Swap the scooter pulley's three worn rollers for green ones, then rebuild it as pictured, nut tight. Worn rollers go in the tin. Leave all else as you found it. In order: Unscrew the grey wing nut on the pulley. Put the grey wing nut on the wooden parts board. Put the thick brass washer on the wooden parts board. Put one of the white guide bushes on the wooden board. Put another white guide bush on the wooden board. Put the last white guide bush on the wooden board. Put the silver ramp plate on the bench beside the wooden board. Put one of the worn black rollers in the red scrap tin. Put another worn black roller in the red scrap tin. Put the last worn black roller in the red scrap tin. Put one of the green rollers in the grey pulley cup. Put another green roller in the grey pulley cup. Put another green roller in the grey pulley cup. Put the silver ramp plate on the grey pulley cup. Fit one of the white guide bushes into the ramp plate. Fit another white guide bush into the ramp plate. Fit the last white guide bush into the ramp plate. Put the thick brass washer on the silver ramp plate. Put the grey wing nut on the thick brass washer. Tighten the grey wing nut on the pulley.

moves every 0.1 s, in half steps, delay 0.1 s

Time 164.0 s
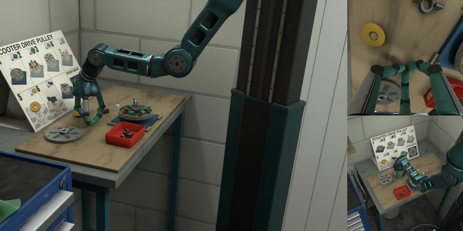C522 R434638582509599495589490455014t500490649i516509652m484509651e509575562

Rt500484503i507504501m492504501
Ri508505501m492505501
Ri506503500
Ri502501500m498501500
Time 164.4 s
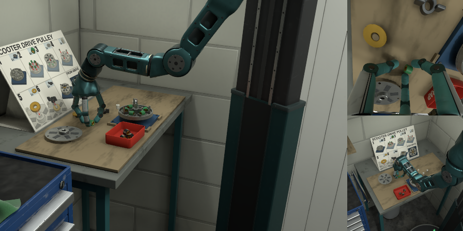C522 R434638583509599495589490455035t500474652i523513653m477513653e508575562

hold
hold
R500484500
R500470500500504500500t500503500i497499500m502499500
R500474500502524500500t500505500i495497500m504497500
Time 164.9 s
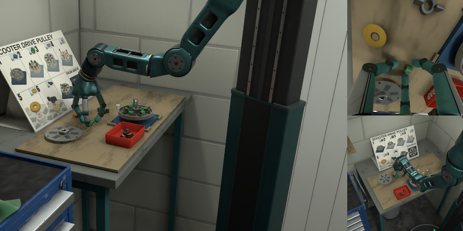C522 R434637583509599495589490455037t500473652i523514653m476514652e509575562

R502486499502546500500t500505500
R502492499504558501500t500501500i499499500m501499500
R502492500506562501500t500505498i493496497m507496497
R502494500506564501500t500501500i499499500m502499500
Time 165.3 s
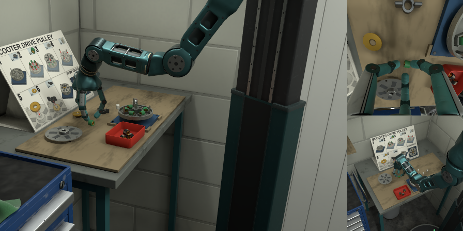C522 R434633583507600495572491431028t500478652i519511653m480512652e508575561

R502494499504566501500t500504499i495497498m504497498
R504496499504566501500t500506498i492495497m508496497
R502494500506566500500t500499501i502501501m499501501
R502494499504566499500
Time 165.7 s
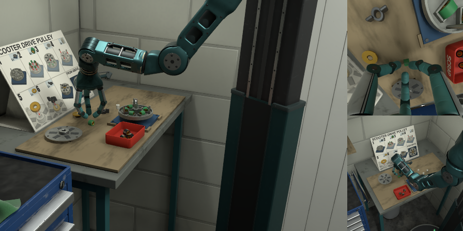C522 R435631583503600495531495405017t500482651i514508651m485509650e504572559

R502494499504564501500
R504494501504564501500
R502494500504562501500
R502494500504552501500
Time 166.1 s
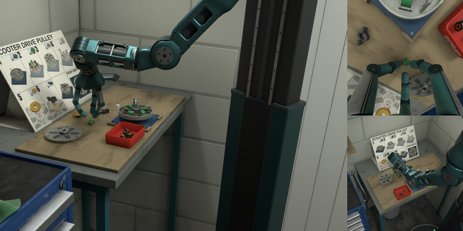C522 R435630583501600498483498402024t500479653i518510652m482510652e498568559

R502496499504538499500
R500498498502520499500
R500500500
hold
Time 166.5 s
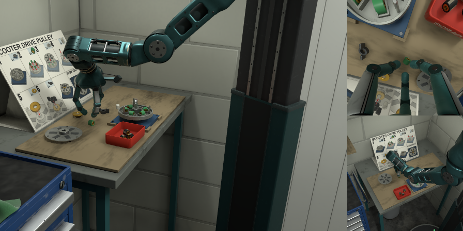C522 R436629583500600501455501411025t500479653i518510652m482510652e493564559

hold
hold
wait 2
R500504498500498500500
R503512497
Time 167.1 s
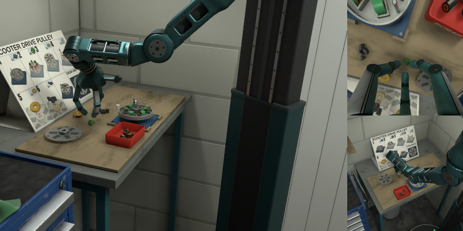C522 R436630583500600500455501411025t500479653i518510652m482510652e493564559

R503524497500498500500
R500530498
R500526500
R500520500
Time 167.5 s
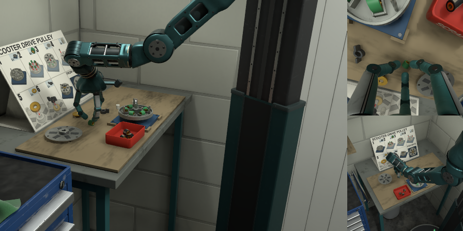C522 R436634583500600500456501410025t500479653i518510652m482510652e493564559

R500512500
hold
hold
Rt500503500i498499500m502499500
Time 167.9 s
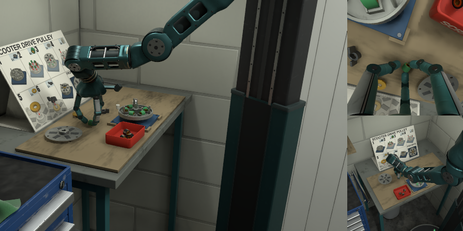C522 R436637583500600500456501410025t500479653i518510652m482510652e492563559

Rt500506500i496497500m504498500
hold
Rt500506500i495497500m504497500
Rt500505500i498499500m504497500
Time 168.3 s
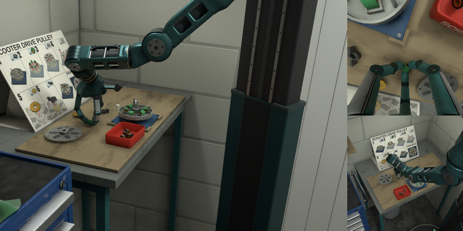C522 R436637583500600500456501410017t500485653i515509653m485509653e492563559

Rt500502499i496498498m503498498
R500500500t500505497i491495495m508495495
Rt500508495i487493493m512493493
Rt500506497i491495495m509495495
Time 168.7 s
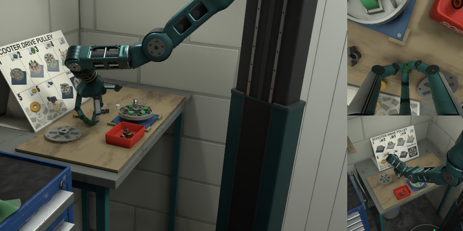C522 R436637583500600500456501410013t500488652i514508652m486508652e492563559

Rt500505497i491495495
hold
hold
R500492500
R501484502500498500500
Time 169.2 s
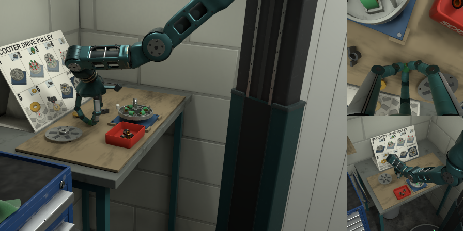C522 R436637583500600500456501410012t500488651i514508652m487508652e492563559

R518466511500486500500
R536448520500476500500
R558440531500472500500
R579440545500474500500t500506497i489494494m511494494
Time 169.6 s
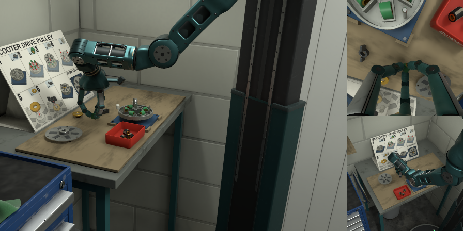C522 R439630585500600500465500406012t500488651i513508652m487508652e499569559

R595444555500478500500t500507496i487493493m513493493
R603452559499484498500
R603468559500494498500
R601488559500504498500i487493493
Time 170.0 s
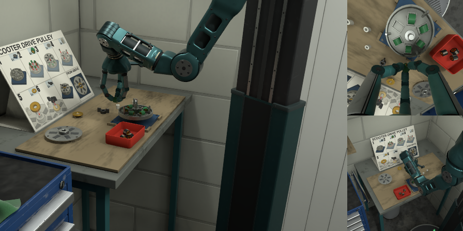C522 R458618596499600500480500402011t500489651i513508652m487508652e516579562

R579510545500512498500m513493493
R547528526500516498500m513493493
R520528511500512498500t500505498i489494494m511494494
Rt500503498i491495495m509496495
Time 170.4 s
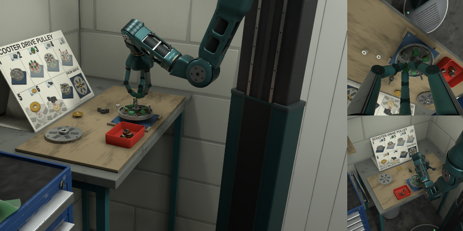C522 R475619605500600500474500404011t500489651i513508652m487508652e527583563

hold
R498500500t500504498
R500500500m509496496
Rm509496496
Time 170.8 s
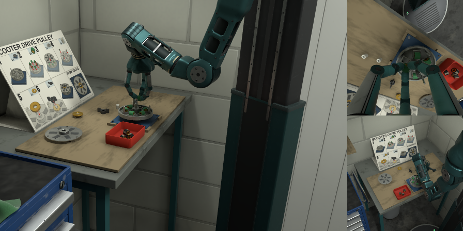C522 R476621606500600500472500404012t500488651i513508652m487508652e528583563

Rm509496496
hold
Rm509496495
Rm509496495
Rm509496495
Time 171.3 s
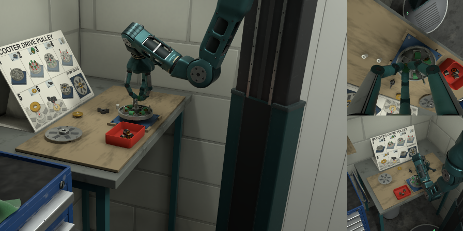C522 R476621606500600500472500404012t500488651i513508652m487508652e528583563

R502502500m509496496
R502506500m509496496
R502514500m509496496
R500526500m509496496
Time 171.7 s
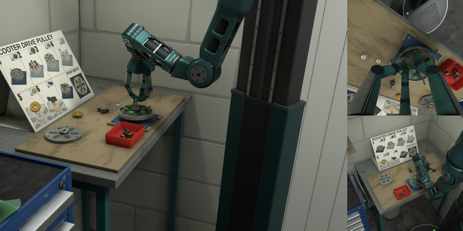C522 R476621606500600500472500404012t500488651i513508652m486508652e528583562

R500528500m510496496
R500522500m510496496
R500514500i490495495m510496495
R500512500i490495495m510496495
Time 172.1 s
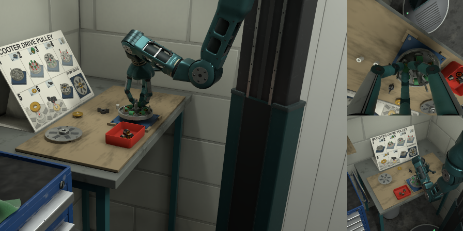C522 R476627606500600500472500404012t500488651i513508652m486508652e529583562

R500510500i490495495m510496495
R500506500i490495495m509496495
Ri490495495m509496495
Ri489495494m511495494
Rt500506498i488494494m512494494
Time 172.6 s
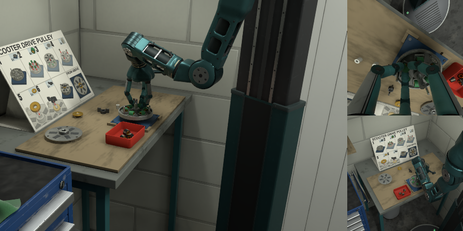C522 R476628606500600500472500404012t500488651i513508652m486508652e529583562

Rt500503499i494497497m506497497
Rt500499500i500500501m500500501
Ri501501500m499501500
Rt500498500i502501500m498501500
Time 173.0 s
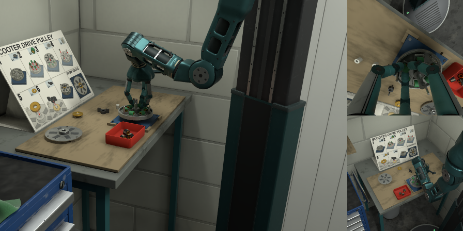C522 R476628606500600500472500404013t500488651i514508652m486508652e529583562

Rt500498500i502501500m498501500
Rt500497500i502501500m497502500
Ri503502500
Rt500498500m497502500
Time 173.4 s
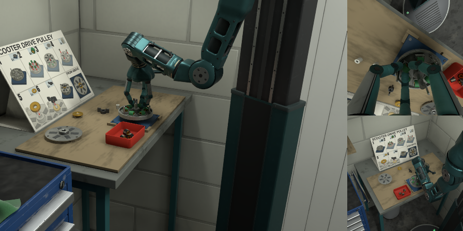C522 R476628606500600500472500404016t500485651i515509652m485509651e529583562

Ri504502501m496502501
hold
Ri504502501
Ri505503501m496502501
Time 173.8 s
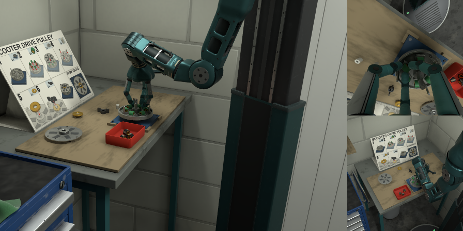C522 R476628606500600500472500404018t500484651i515509651m484509651e529583562

hold
Ri505503502m495503502
Rt500498500
hold
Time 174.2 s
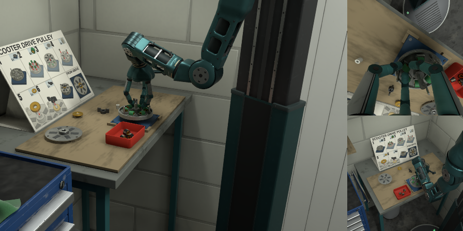C522 R476628606500600500472500404019t500484651i516509651m483510651e529583562

R499492498i505503503
R499478498
R493458494502490500500t500492501i510506502m490506502
R485440488500472500500t500489501i507504500m494504500
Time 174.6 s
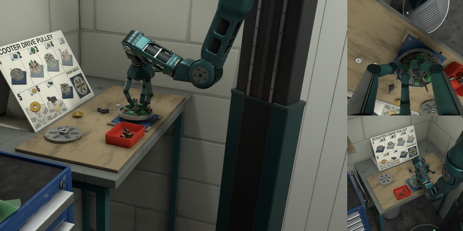C522 R476626606500600500472500404026t500482651i520512653m480512652e529583562

R470438474500454500500i504502499m497502500
R449450456500444500500i500500499
R429470439500440500500
R415488429500444500500
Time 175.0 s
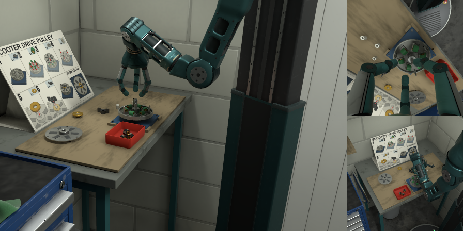C522 R469614600500600501502501400042t500472652i526515653m474515653e526582561

R411502426498450500500
R411512426498456501500
R413520426500464502500
R413526426500472502500
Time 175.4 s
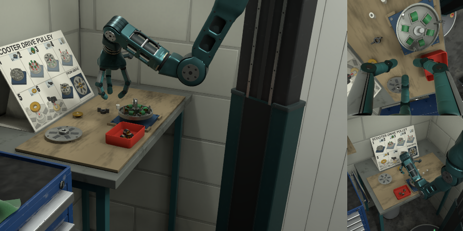C522 R451614584501600500540500408041t500471652i526515653m475515653e518580558

R411530426498478501500
R413534428498486501500
R418536432500496502500
R423538437500506502500
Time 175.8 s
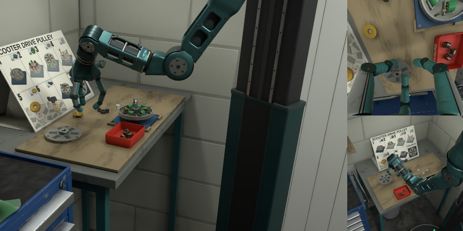C522 R432620568501600500555500417041t500471652i526515653m475515653e506574553

R440532450500516502500
R464522470499524504500
R485514488501522504500
R497506497
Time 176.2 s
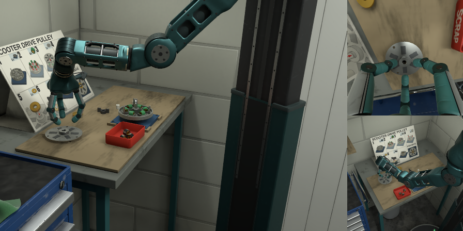C522 R419627557501600500547500412041t500471652i526515653m475515653e493564547

hold
hold
hold
hold
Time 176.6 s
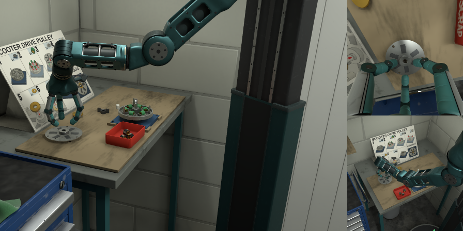C522 R418627557499600501543501410041t500471652i526515653m475515653e492563547

hold
hold
R500516500
R498530500
R498532500
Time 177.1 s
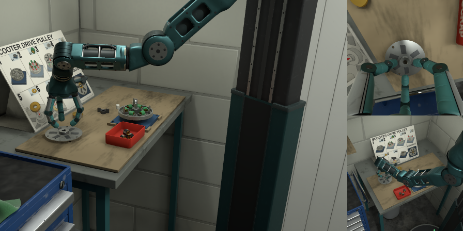C522 R418630557500600500543501410041t500471652i526515653m475515653e491563547

R498528500498500500500
R500524500
R500516500
R500508500
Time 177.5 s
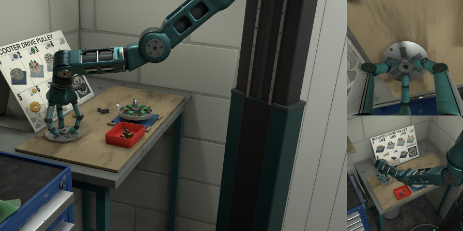C522 R418636557500600500543500410041t500471652i526515653m475515653e489561547

hold
hold
Rt500502501i498499500m503498500
Rt500507501i493496500m508496500
Rt500512500i490494500m511494500
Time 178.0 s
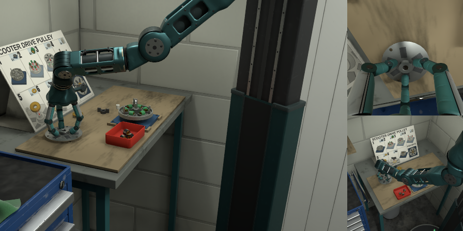C522 R418636557500600500543500410039t500472653i525514652m476514653e489560547

Rt500506500i495497500m505497500
Rt500506497i492495496m508496496
Rt500511494i485491491m514492491
Rt500516492i480488488m519489488
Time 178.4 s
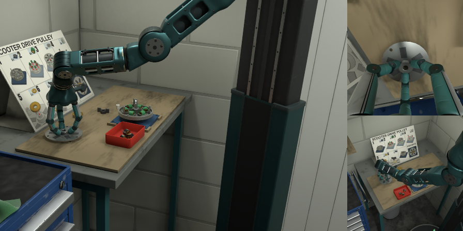C522 R418636557500600500543500410026t500479653i519511652m482510652e489560547

Ri481489489
Rt500514493m517490490
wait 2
R500494500
R504486501
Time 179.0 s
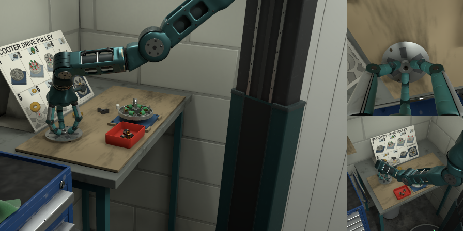C522 R418636557500600500543500410024t500480652i519511652m483510652e489560547

R515472512
R533460525500498500500
R558452541500494500500
R577450555500492500500
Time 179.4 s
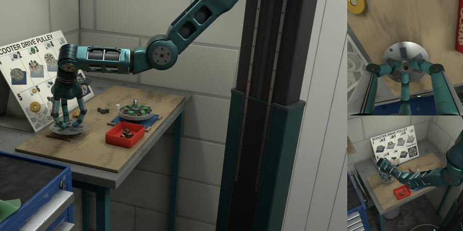C522 R423630561500600500544500410024t500480652i519511652m483510651e495566548

R587450563500492500500
R589452564500492500500
R589458564500492500500
R589462566500492498500
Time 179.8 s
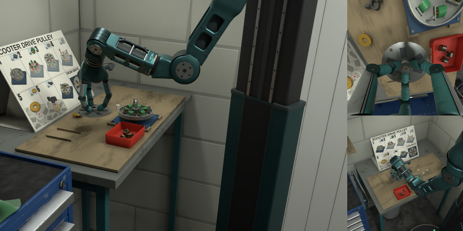C522 R442620574499600500549500413024t500480652i519511652m483510651e513578554

R590466566500492498500
R592470569500492500500
R587480563502492500500
R578490557502492499500
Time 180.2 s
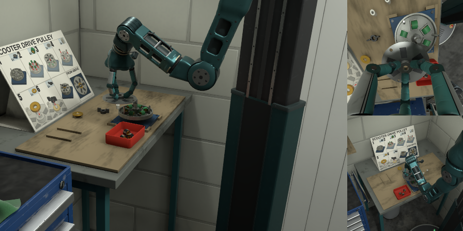C522 R462613589499600500554500416024t500480652i519511652m483510651e528583558

R558504541500494498500
R531514522
R512512509
hold
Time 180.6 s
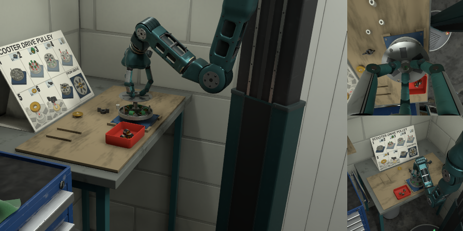C522 R472614596500600500557500418024t500480652i519511652m483510651e537585558

hold
hold
R502498500
hold
hold
